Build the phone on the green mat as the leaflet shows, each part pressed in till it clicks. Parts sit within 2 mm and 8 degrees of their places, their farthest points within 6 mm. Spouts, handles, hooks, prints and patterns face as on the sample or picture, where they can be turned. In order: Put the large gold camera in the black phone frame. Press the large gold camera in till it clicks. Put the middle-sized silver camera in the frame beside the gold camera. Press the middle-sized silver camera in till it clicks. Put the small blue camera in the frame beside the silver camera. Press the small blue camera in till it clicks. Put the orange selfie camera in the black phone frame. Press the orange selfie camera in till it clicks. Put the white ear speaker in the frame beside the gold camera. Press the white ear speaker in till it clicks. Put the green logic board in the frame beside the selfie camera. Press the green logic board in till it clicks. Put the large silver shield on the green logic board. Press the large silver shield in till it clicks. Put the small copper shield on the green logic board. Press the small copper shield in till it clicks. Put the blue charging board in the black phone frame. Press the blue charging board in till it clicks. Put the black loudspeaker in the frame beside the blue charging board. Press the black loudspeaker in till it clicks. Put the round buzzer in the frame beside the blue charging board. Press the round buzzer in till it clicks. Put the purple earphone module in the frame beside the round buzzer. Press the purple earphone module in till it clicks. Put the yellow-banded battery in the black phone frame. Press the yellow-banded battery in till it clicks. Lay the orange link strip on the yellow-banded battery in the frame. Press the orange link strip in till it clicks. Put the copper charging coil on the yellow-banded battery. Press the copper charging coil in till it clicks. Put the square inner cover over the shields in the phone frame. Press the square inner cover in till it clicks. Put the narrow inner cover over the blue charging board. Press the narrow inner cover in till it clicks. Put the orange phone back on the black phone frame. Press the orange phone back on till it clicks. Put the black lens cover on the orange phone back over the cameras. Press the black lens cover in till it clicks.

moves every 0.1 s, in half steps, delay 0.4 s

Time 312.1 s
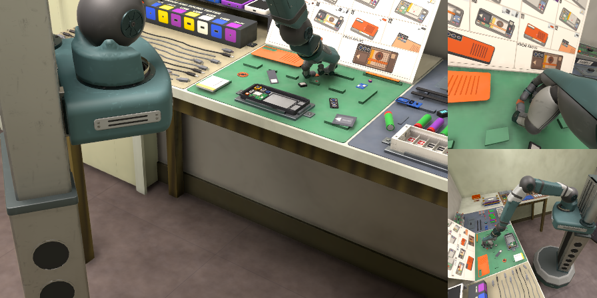C531 R556693665488593536593498537001t518534606i518557608m507543568e502576593

R500500502484472487500
R498500502483472485500
R498500502485472484500
R498500502487472484500
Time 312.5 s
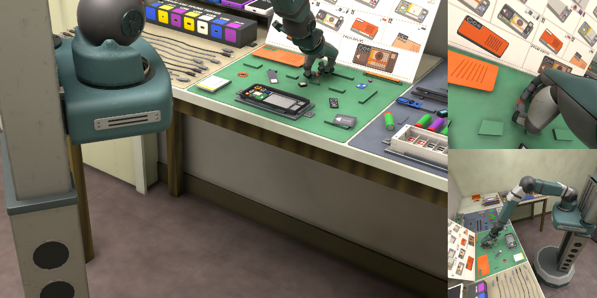C531 R556694664491598519584497555001t518534606i518557608m507543568e502576593

R500498502490478488500
R500492500
R497482496
R495472493500500500500
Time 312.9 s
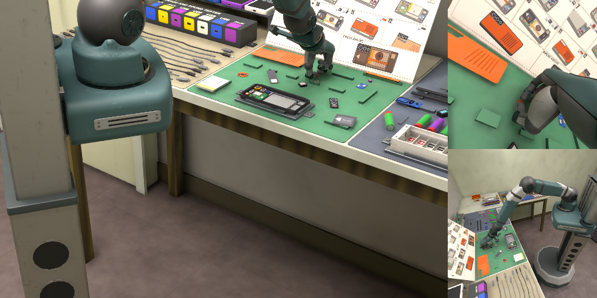C531 R557694664499600507571496571001t518534606i518557608m507543568e501576594

R495476493
R497488496
R500498498
hold
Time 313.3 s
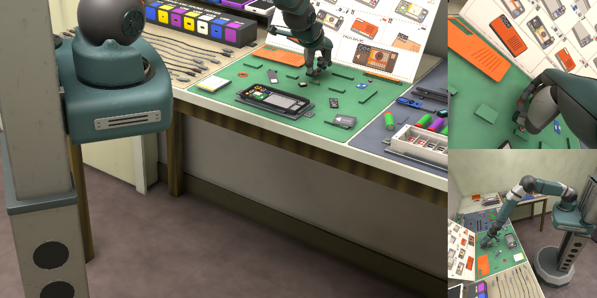C531 R556691664503600503565496576001t518534606i518557608m507543568e500575594

hold
R479488481498500502500
R457478463496498503500
R436480446495498505500t500502500i500497498
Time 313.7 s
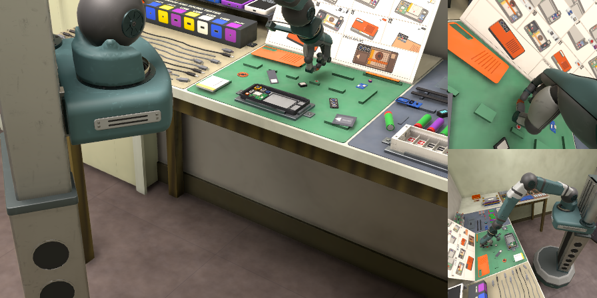C531 R556689663503600503565496576001t518534606i518557608m507543568e500572593

R426492436493498505500
R421500432491496508500
R419500433491496508500t500503499m500501499
R419500433491496508500i501497499
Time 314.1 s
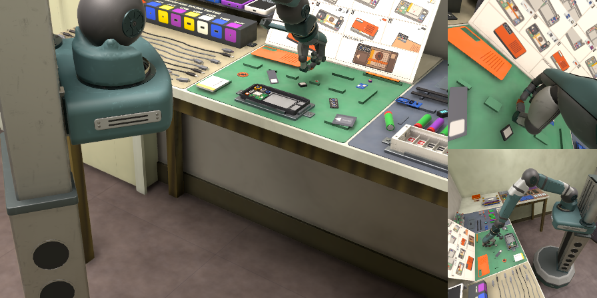C531 R550686658502600502565497576001t518534606i518557608m507543568e498567591

R421500430491496508500t501504498m500501498
R421500430491494506500m500500498
R424500436491494506500i500496498m500500498
R439508452493496505500
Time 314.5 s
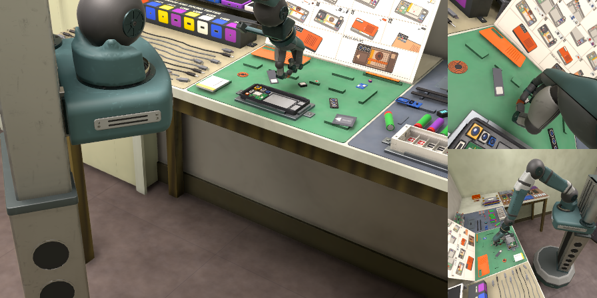C531 R533686644498600496563504578001t517534607i519557608m507544568e493556588

R460518468t500505498m500500499
R481516485t500504498i501497498
Rt500503499i501498499m500500501
hold
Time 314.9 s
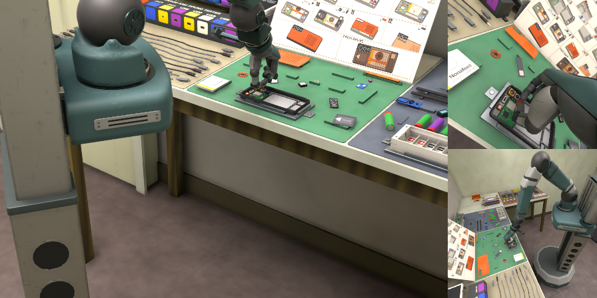C531 R517686630494599490559511580002t518534607i519557608m507544566e487549585

Ri500498499m500500502
hold
R500502502
R500506502
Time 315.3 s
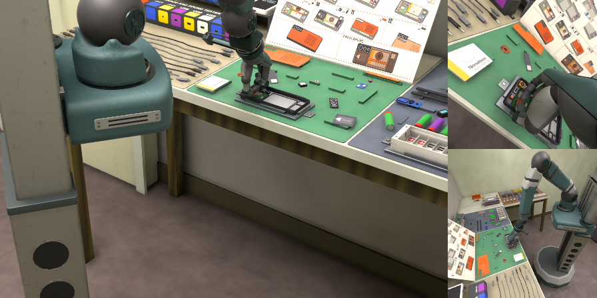C531 R514688627493599490559513580002t518534607i519557608m507544566e487549585

R500506502m500500501
R500506502t500502499
Rm500499502
hold
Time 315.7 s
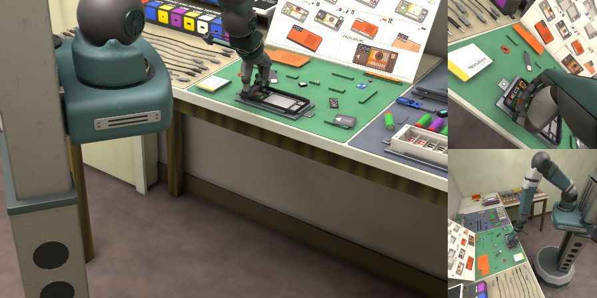C531 R514688627493599490559513580002t518534607i519557608m507544567e487549585

Ri500499500m500500502
hold
Rt500501499
Ri500499500m500500499
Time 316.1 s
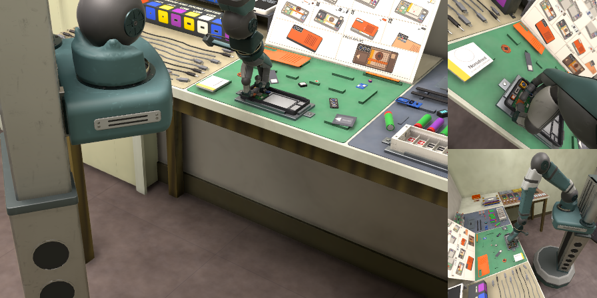C531 R514689628493599490559513580001t518534607i519557608m507544568e487550586

Rt500499500i500501499
Rt500497500i500503499
Rt500497501
Rt500498500
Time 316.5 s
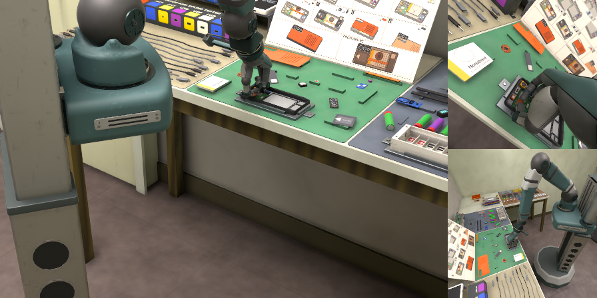C531 R514689628493599490559513580001t518534607i518557608m507544570e487550586

R500498498
R500494498t500499500
R500486500i500501500m500500501
R500476498t500501500m500500503
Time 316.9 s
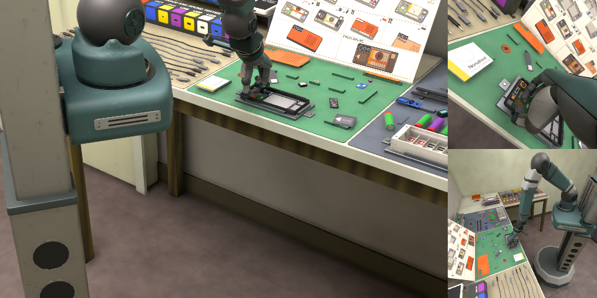C531 R514689628493599490559513580005t518532607i518560607m507544569e487550586

R497468496498500500500t500495500i499507500m500500504
R494468491t500493501i499508500m500500504
R489470486t500495500i499506500
R486478480498500502500t499491501i499510500
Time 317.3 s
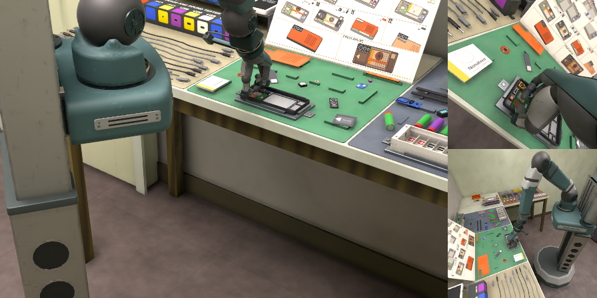C531 R514687628493599490559513580006t518531606i518560607m507544569e487549585

R484486476496500503500t499495499i499505500
R484492476495502505500t497487506i498512506
R484496476493502505500t499495500i499505500
R484502476493502505500t499492507i499512511
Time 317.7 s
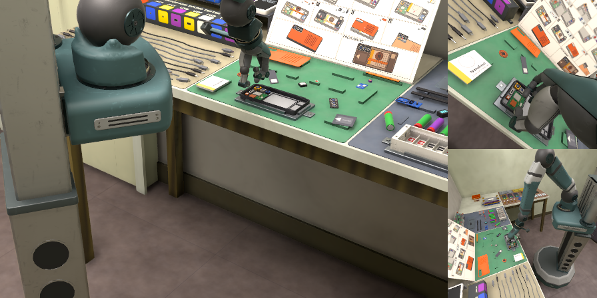C531 R512681625492599489559513580015t518526607i517568607m507544574e484543581

R486506478495500505500t500490512i500513514
R492506487t499488514i500511513
Rt500491508
Rt502496503
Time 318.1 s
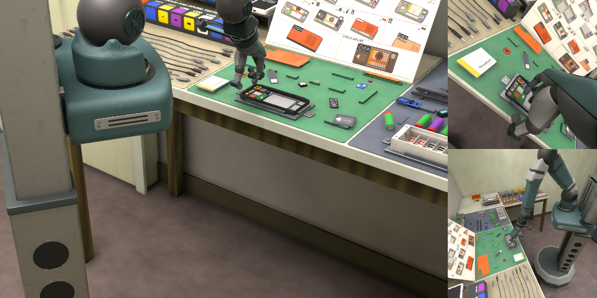C531 R509679620489598485559518579031t516515609i516579610m507544574e482540579

R500500500500500500500t502499501
hold
R500508498t498500500
R500516498
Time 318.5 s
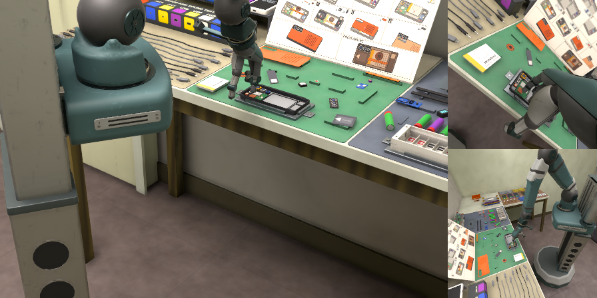C531 R507680618488598483559521578050t515503624i515592625m507544574e482540578

R500520500
R500520500
R498522498
R497526496
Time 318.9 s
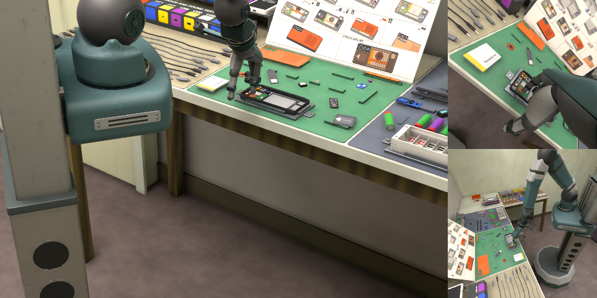C531 R507682618487598483559521578050t516502624i515592626m507544574e482540579

R497526496
Ri501503500
Ri501505500
hold
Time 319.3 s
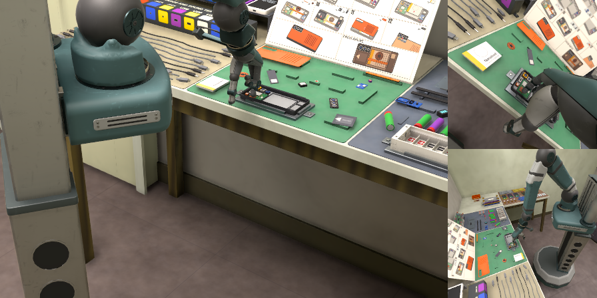C531 R507684618489598486559518578049t515502624i514590625m507544574e483542581

R497520494i502506500
R499504494i502507500
R501486496t500501499i501501497
R517476505494502503500t502508493i501489484
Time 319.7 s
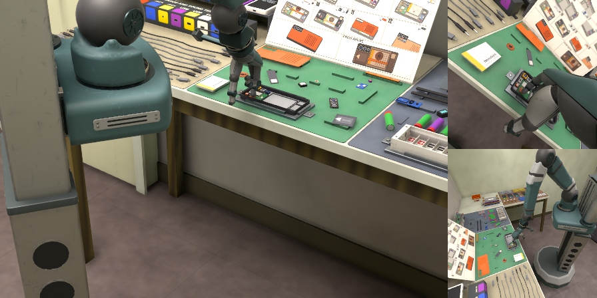C531 R507684619490599487560516579049t515502624i514589625m507544574e484543581

R537474512498504500500t501513484i500486483
R558484519502506498500t500511484i501489487
R571494526503506495500t500509489i501490496
R578498527503506493500t501510495i501490499
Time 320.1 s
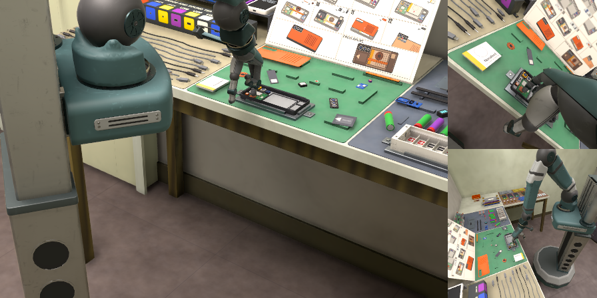C531 R507682618489598485559519578048t515504624i516590624m507544574e483542580

R579500525503506493500t501512498i501488499
R579500525505506493500t501510499i501494499
R578500527505504493500i501495500
R578500527505504493500i500496500
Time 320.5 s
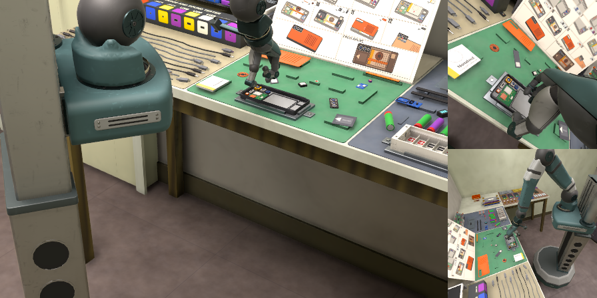C531 R520679623490599487563517576025t516518607i517572608m507544574e485542578

R577500525505504493500t500497500i500498500
R579500525505502491500t500502498i501492497m500500498
R578500527503502491500t500502500i500499500m499500501
R578500527503502493500t500504501
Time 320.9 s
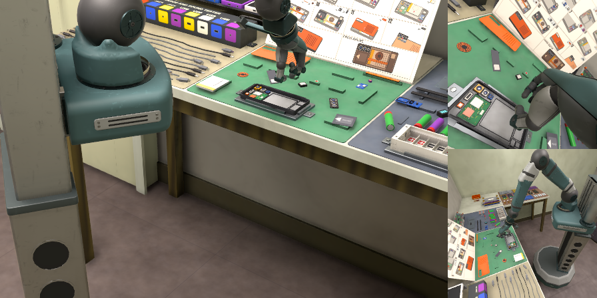C531 R536679628494599489566512574009t517530606i518563608m507544574e491546579

R577500525505502493500t500503500i500499500m500500501
R577500525505502491500t501507497i501493497m500500497
R577500525505502491500t500501500i500501501m501500500
R578500527505502491500m500500501
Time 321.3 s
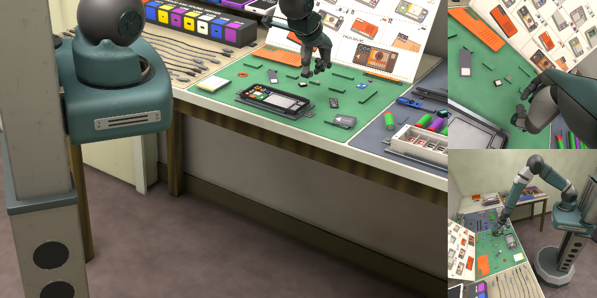C531 R552679634499600491568507573005t517531606i518559607m506543574e497552580

R578502527503502491500t500497502
R573512526503502493500
R567524523503502493500
R549540516
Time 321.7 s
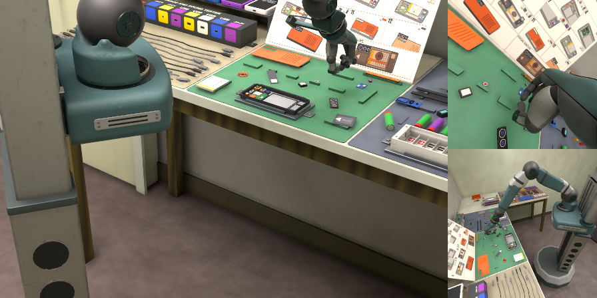C531 R569679640504600494570502572000t518535605i519558607m507543573e503560581

R528548509501500496500
R511534504
R502514500
hold
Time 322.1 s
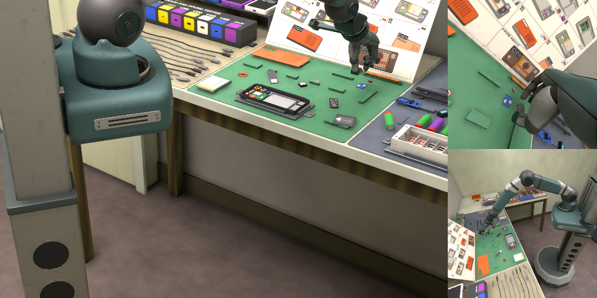C531 R584683645508600495570498571004t518533606i518561608m506543574e509571582

hold
R495510505
R490522510
R491524508500500500500
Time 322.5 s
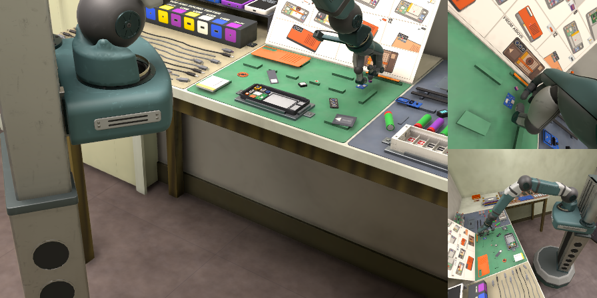C531 R586689645509599496570496571004t518533606i518561608m506543574e512578584

R496516503500500500500
R500508500
hold
hold
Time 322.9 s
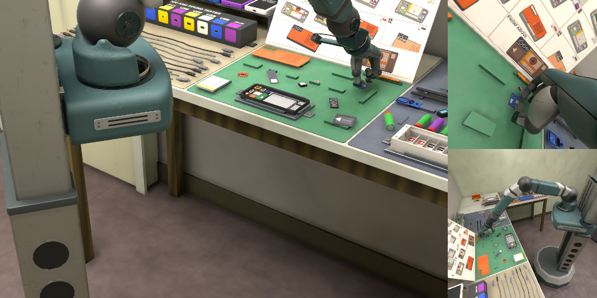C531 R585691647509600496570496571004t518533606i518561608m506543574e512580584

hold
Rt500505500i501495500
hold
Ri500495500
Ri500495500
Rt500498499i500498499
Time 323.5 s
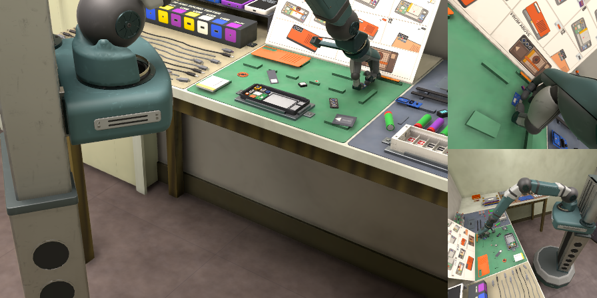C531 R585693647509600496570496571004t518533606i518561608m506543574e512582585

Rt500500498i500497498m500500498
Rt500501497m500500497
Rt501504498i501496498m500500497
Rm500500497
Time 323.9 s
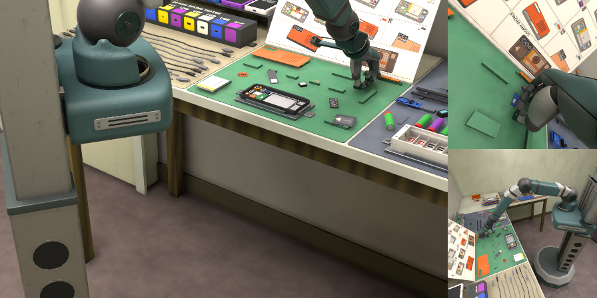C531 R585693647509600496570496571000t518537607i519556609m506543574e512581585

Rt500504499m500500497
Rm500500497
R500500500505506503500t500503499i500497499m500500497
R500500498510516509500m500500497
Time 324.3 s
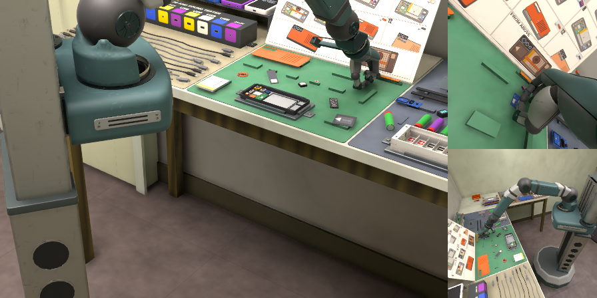C531 R585693647509600496570496571000t518536606i519555608m506543572e512582585

R502500498514524512500m500501498
R502500498516528513500
R502500498516528513500t500502499
R502502498518528513500
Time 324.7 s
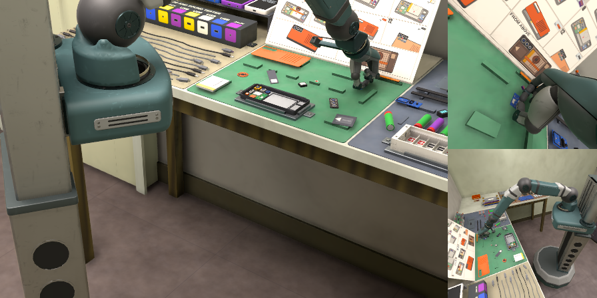C531 R585693647508600497571496570000t518536606i519555608m506544568e512581585

R502498498514522510500m500500501
R500492498507512505500
R497482496
R491474495500500500500
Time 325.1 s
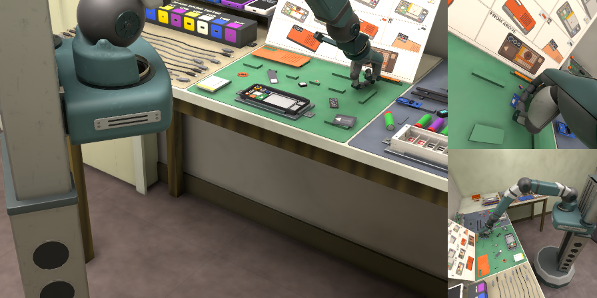C531 R584693647500600507583496555000t518536606i519554608m506544566e512581584

R491476495
R494486499
hold
R500500500
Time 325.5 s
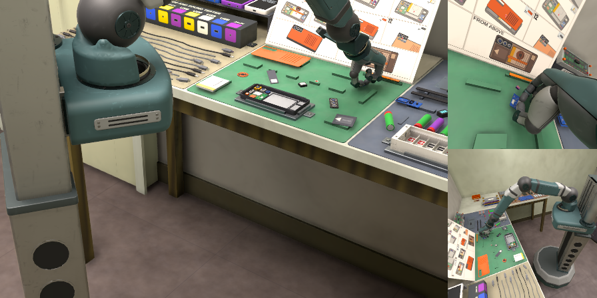C531 R584691647496599514589497546000t517536606i519554608m507544566e512579584

hold
R488494490498496498500t501504498i501497498
R467484473495492497500m500500499
R446480455493488493500i501496498
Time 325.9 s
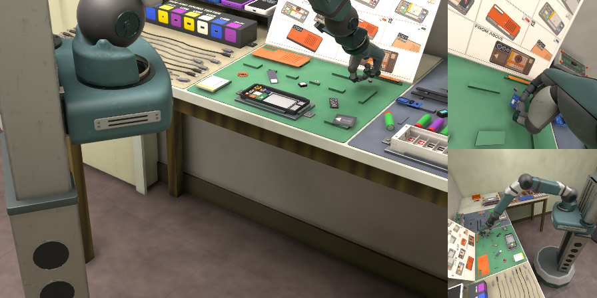C531 R583688646496599514589497546000t517536606i519554608m507544567e511576583

R429486443492484491500m500500498
R420494437490482490500
R418498435488480490500
R416498435488480490500
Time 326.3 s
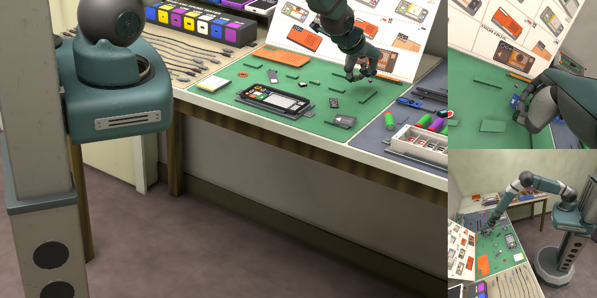C531 R578686643498599512587496550000t518536606i519554608m507544566e510572582

R416498435488480490500
R418498435488480490500
R418498435488480490500
R430506447490484491500
